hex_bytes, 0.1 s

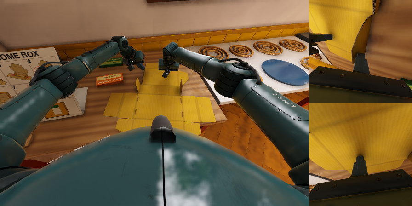R 81 472 570, 3 92 38, -100 0 7, 0. L -75 437 580, 39 86 32, -92 35 20, 0. Base. Head 3 55. Camera 490, 0 81 58, 100 0 0

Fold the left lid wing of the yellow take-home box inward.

7DB7BA7A080A800800FFF8307CB8957CD7FA7FDFF1800800800800800
